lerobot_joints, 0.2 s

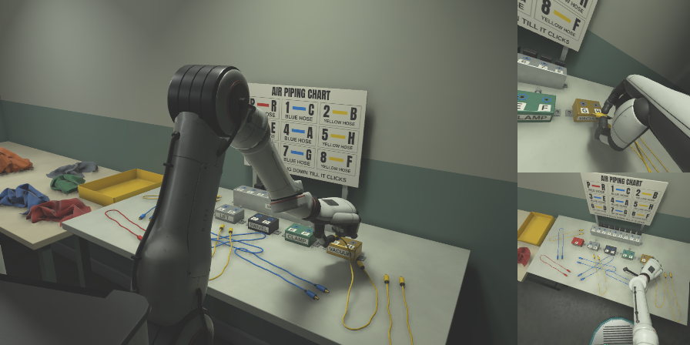R joints 14 16 119 -116 30 129, 681 -233 77, 33 -17 -93, 58 -74 34, 0, tips 24 51 154, 27 78 156, 9 64 89, -15 61 79, -31 60 72. Torso joints 471. Base. Camera -350 -231 596, 93 21 -30, 23 -97 1
{"j1.pos": 13.6, "j2.pos": 15.7, "j3.pos": 118.9, "j4.pos": -115.9, "j5.pos": 30.1, "j6.pos": 129.3, "grip.pos": 0, "thumb_x.pos": 24.5, "thumb_y.pos": 51.3, "thumb_z.pos": 154.3, "index_x.pos": 26.6, "index_y.pos": 78.4, "index_z.pos": 156.4, "middle_x.pos": 9.2, "middle_y.pos": 64.5, "middle_z.pos": 89.1, "ring_x.pos": -14.8, "ring_y.pos": 61.3, "ring_z.pos": 78.9, "little_x.pos": -31.5, "little_y.pos": 59.9, "little_z.pos": 71.6, "t1.pos": 471.1, "forward.pos": 0.0, "left.pos": 0.0, "turn_left.pos": 0.0}

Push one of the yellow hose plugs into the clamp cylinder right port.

{"j1.pos": 10.8, "j2.pos": 16.7, "j3.pos": 116.1, "j4.pos": -116.1, "j5.pos": 31.8, "j6.pos": 116.3, "grip.pos": 0, "thumb_x.pos": 26.4, "thumb_y.pos": 66.6, "thumb_z.pos": 146.8, "index_x.pos": 29.1, "index_y.pos": 64.0, "index_z.pos": 147.9, "middle_x.pos": 9.2, "middle_y.pos": 64.2, "middle_z.pos": 88.7, "ring_x.pos": -15.1, "ring_y.pos": 61.8, "ring_z.pos": 78.7, "little_x.pos": -30.8, "little_y.pos": 59.8, "little_z.pos": 71.5, "t1.pos": 471.1, "forward.pos": -0.1, "left.pos": -0.1, "turn_left.pos": 0.0}
